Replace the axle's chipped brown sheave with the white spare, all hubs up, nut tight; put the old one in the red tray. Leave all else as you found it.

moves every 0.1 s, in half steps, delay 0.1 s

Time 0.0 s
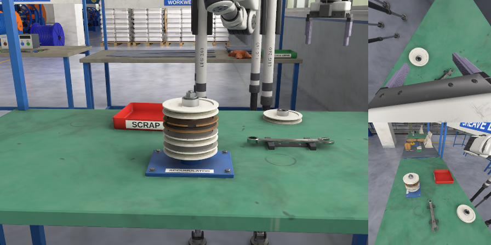C517 R615525545500600500575500434110e527486550

hold
R500506500
R500518500e500518500
R500532500e500534500
R500536500e500538500
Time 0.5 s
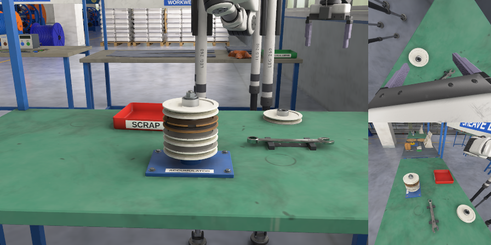C517 R615527545500600500575500434110e527488550

R500524500e500526500
R500510500
hold
hold
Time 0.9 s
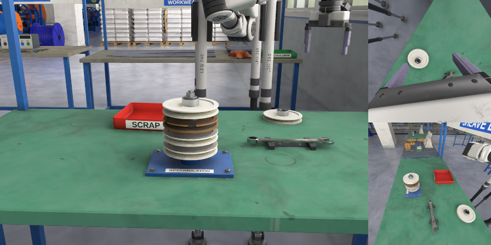C517 R615532545500600500575500434110e527494550

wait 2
B501499499
B504494497
B510487492
B517478487
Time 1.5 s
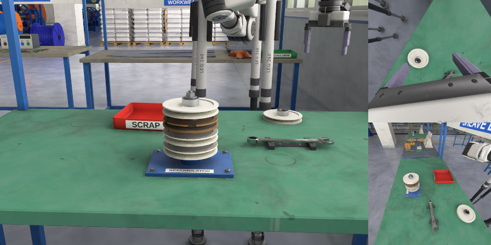C517 R614532544500600500575500434110e526493550

B522471483
B526465480
B528462478
B529461477
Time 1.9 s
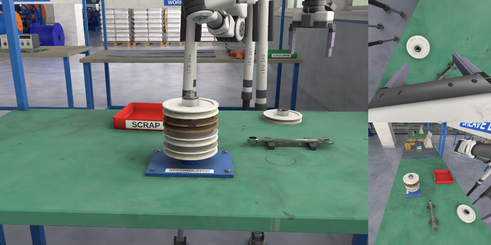C517 R596532533500600500572500430110e508493543

B528462477
B526466479
B522471483
B516478487
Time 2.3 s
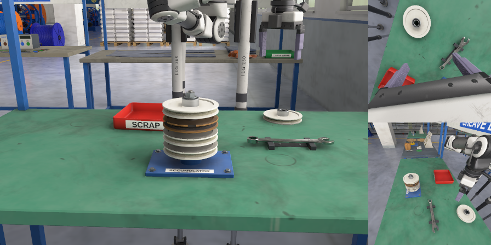C517 R569532519500600500567500426110e482494535

B510486491
B504494496
hold
hold
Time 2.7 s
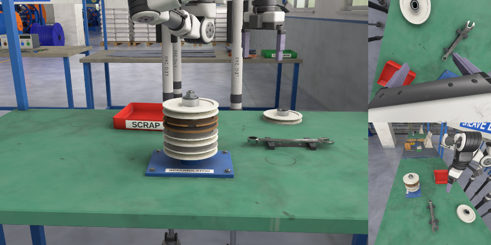C517 R557532514500600500565500424110e471494532

hold
hold
hold
hold
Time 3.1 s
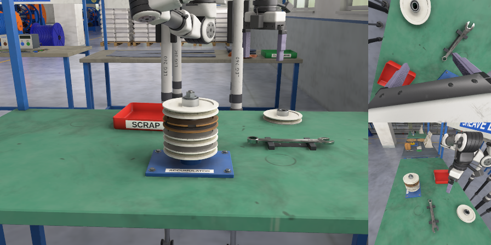C517 R557532514500600500565500424110e471493532

R502510489499504497460
R504522479500510493460
R508540460501520484460
R513556445504532474460
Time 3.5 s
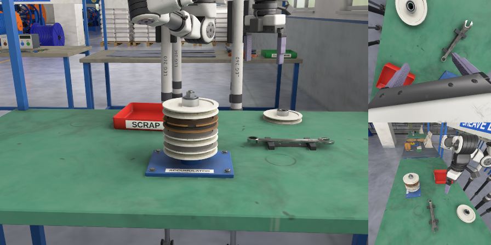C517 R558535511504600500561498421100e471495532

R515570430506544464460
R518576422510552457461e464590513
R520580421514554455500
R520580425517554454500
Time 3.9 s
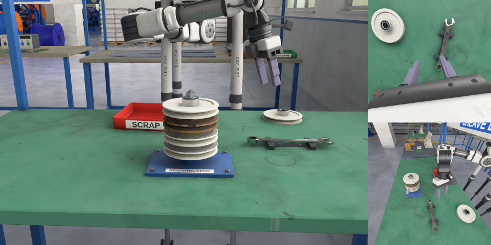C517 R561550496530595500530491405043e465511533

R520578437515546460500
R520570449513536468500
R517552468509524477500e500554512
R512534484506514487500
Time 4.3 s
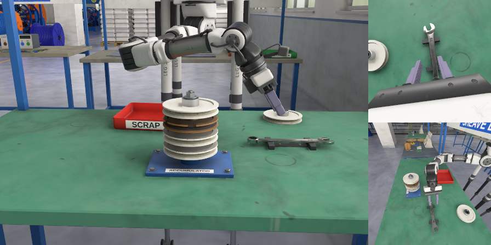C517 R566565483554584497498498400040e462532537

R506516494
hold
R500500500500500500500
hold
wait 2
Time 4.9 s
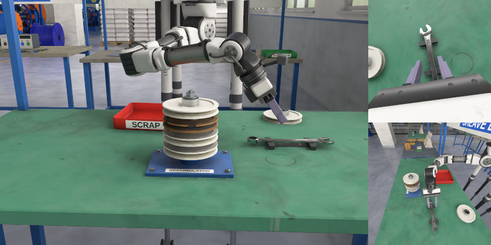C517 R567568482557582496494500400040e462536538

hold
R503506499
R507514500
R513528498
R518540497
R520548498501498498500
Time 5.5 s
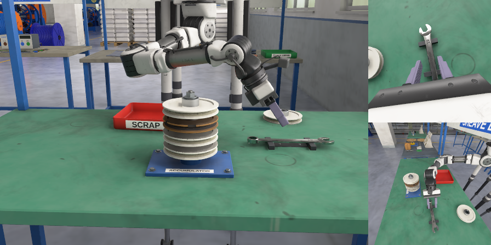C517 R568571482557582496494500400040e463537537

R515550498
R509544496
R506532499e504510500
R503520499
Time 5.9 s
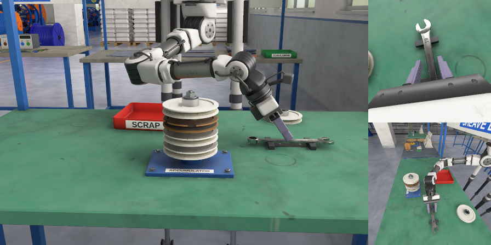C517 R571581481558582497495500400040e466543537

R500510500
R500506500
hold
hold
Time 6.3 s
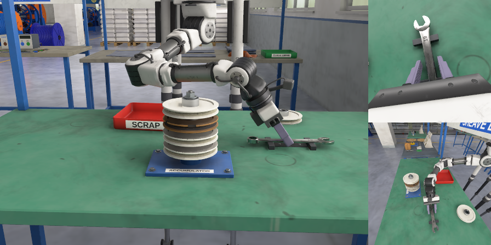C517 R572584481558582497495500400040e466544537

R500500500500500500460
hold
hold
hold
hold
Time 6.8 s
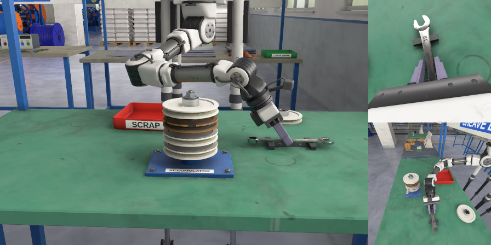C517 R572584481558582497495500400020e466544537

hold
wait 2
R500490500
R497480501
R492464505
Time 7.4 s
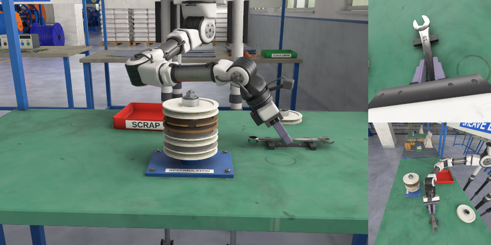C517 R572583481558582497495500400019e466544537

R481452507500502500500
R463444515500506500500e463472517
R442446521500508500500e448474531
R421452529500512500500e433484552
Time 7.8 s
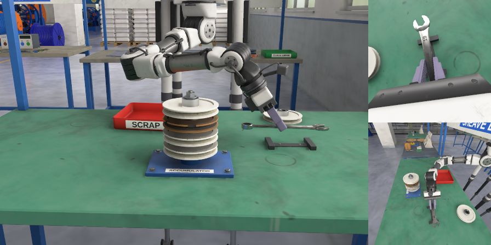C517 R566573483557582495492500400019e462539539

R405460533500516500500e425490569
R394464536501518498500e421492583
R391468536501520498500e427496589
R390470533500524500500e433496593
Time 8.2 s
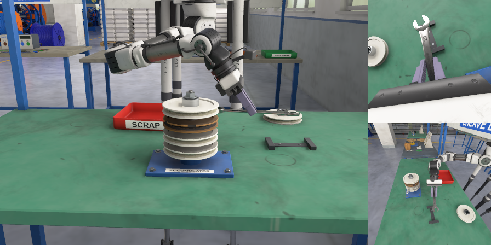C517 R546565491556582488480500402019e447537552

R391472529500526500500e441496595
R388472525500526500500e450494596
R385472523500526500500e456492598
R385470519501526498500
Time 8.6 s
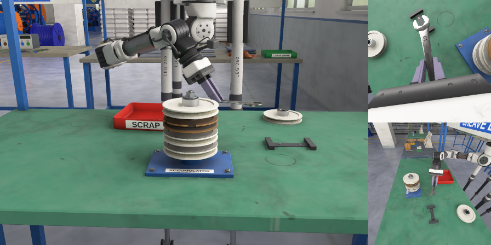C517 R522559497553582478462500408019e434536573

R386470514501528498500
R385468507500528500500
R385466500502526501500e484482565
R388464487502524501500e487476548
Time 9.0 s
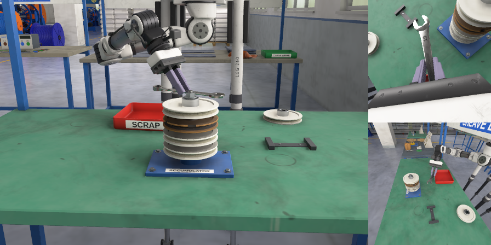C517 R498553500548581468444500417019e428535591

R395464473500524500500e493474524
R412464453500522500500e496474495
R430466434500518500500e499470471
R457474424500514500500e504472451
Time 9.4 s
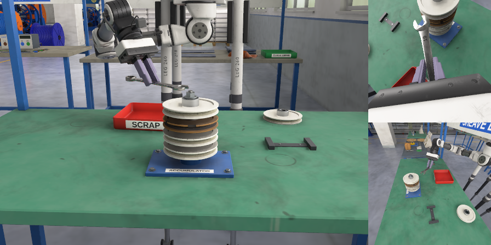C517 R477545492542582461431501427019e426530597

R480482426499512502500e507476446
R498492442497508501500e507484458
R505498461e506492471
R504500482500502500500e504496482
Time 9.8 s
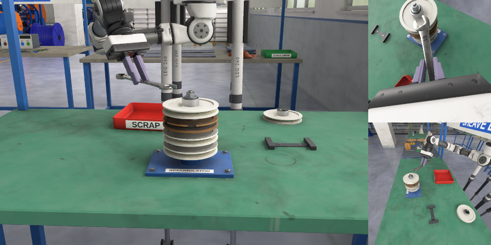C517 R473542479539582458426500432019e428524587

hold
hold
R502498501
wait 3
R504500498
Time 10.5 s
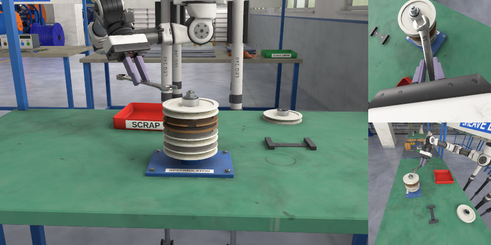C517 R474542477539582458426501433019e428524585

R510500495
R520502491498500499500
R527504486
R529506483
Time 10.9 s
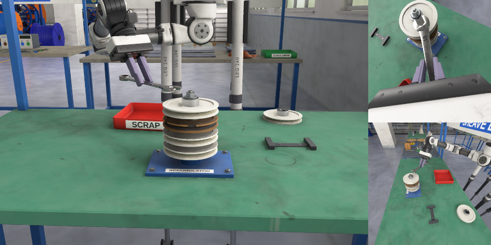C517 R476542476539581457426500433019e428524583

R532504482500502500500
R530502481
R527500483
R523500486498498499500
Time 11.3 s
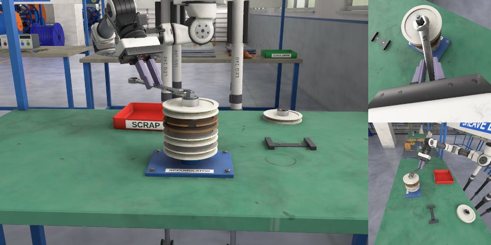C517 R483543472539582457425500434019e430524578

R515500488500496500500
R505498489500490500500
R497498489500486500500e505498489
R492500486498478499500e508496479
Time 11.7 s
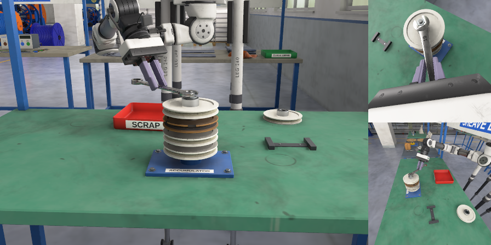C517 R485544469540582459428501431019e431524574

R485498479497468501500e512500472
R482498472497462501500
R482498468499460502500
R484500465499458502500
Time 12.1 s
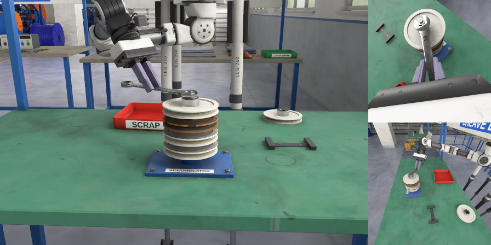C517 R482544465549581468444501417019e434524569

R487500464497456501500
R491502464497456501500
R493502465499458502500
R496502469499462502500
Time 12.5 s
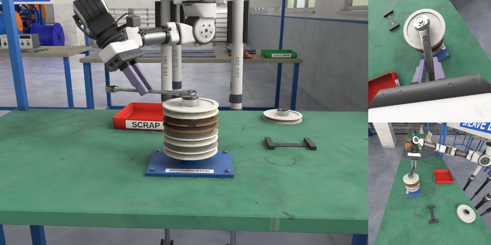C517 R478543458556581484471501404019e441522556

R497502475499468502500
R500502481499476502500
R502500489500484500500
R502500497
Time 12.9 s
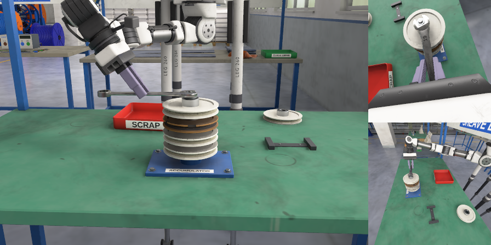C517 R478543452558581495491500400019e452518544

hold
hold
R497500501
R491500499
R478500498
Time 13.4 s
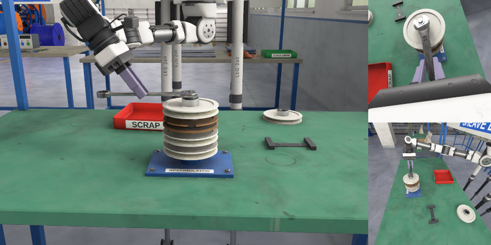C517 R478543452558581496492500400019e453517542

R467500496
R459498498500498500500
R456496503
R455494519
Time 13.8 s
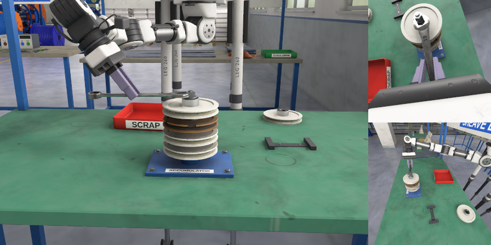C517 R471544451558581496493500400019e456515540

R461494537e461500537
R482494559e434514565
R510496579
R545504584
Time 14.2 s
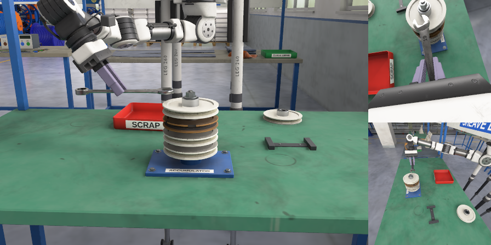C517 R464543456558581496493500400019e448515547

R571506579
R593516567e469542554
R606522553e482534536
R616526541e495532516
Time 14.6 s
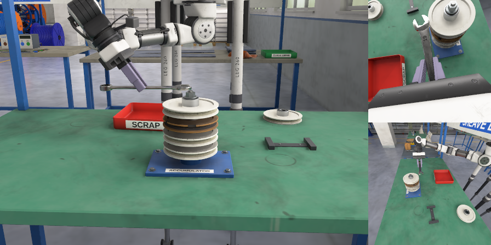C517 R477545475557582496493500400019e437525563

R620528529e504530500
R620532522499498497500e511530490
R621532518e517526480
R621534513e522524471
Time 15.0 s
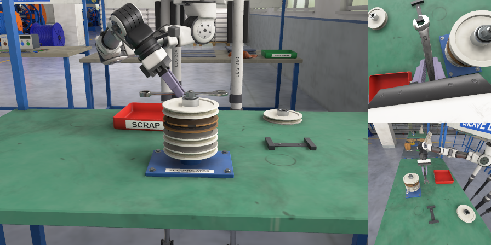C517 R502551482558582497494500400019e437531564

R620534508e526518465
R619538505
R618538502
R618538500
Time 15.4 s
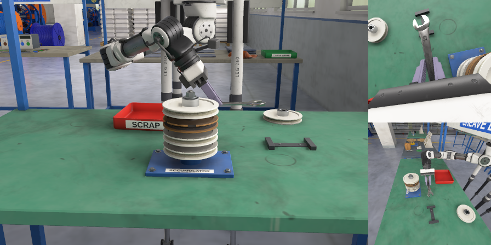C517 R527559484558581497494500400019e443535557

R617540497e550510446
R612542494
R605542494
R593542494
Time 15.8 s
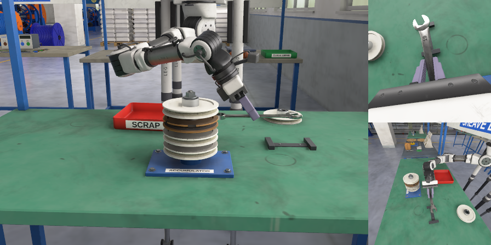C517 R552568483558581497494500400019e453538546

R580542493e551512463
R558542493e539512475
R538540495500498500500e528514485
R518536497e515516495
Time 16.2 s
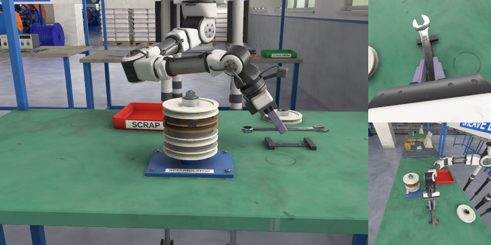C517 R569578482558581497494500400019e464542538

R508530498
R503520499
R500512500500500500521
hold
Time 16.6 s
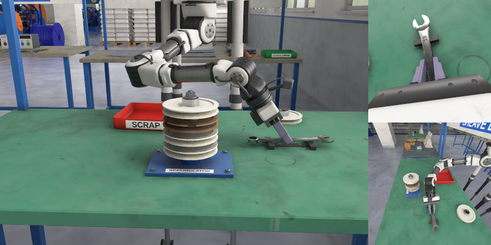C517 R572584481558581498495501400019e466545538

hold
hold
hold
hold
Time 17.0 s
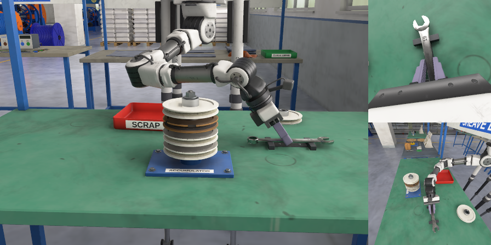C517 R572584481558582497495500400020e466545538

hold
R500500500
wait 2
R500492500
R498478499
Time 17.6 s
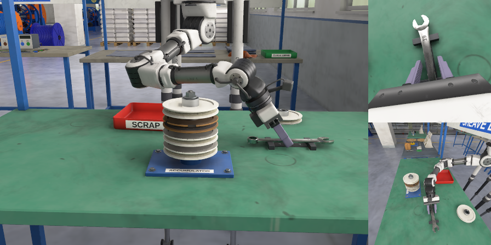C517 R572585481558581498495501400040e466545538

R493458496499500502500
R484440492500500504500
R467422485499498509500e491442488
R453410478499496513500e490426487
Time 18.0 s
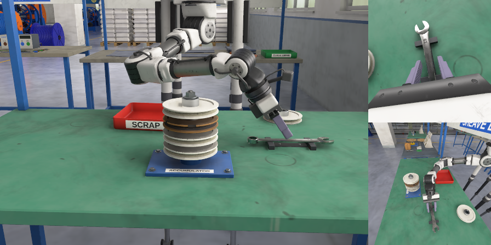C517 R570577480557582497495500400040e466541537

R439406470497494520500e491418488
R429408466498494522500e498420487
R421410463498492527500e502414489
R415416462497492528500
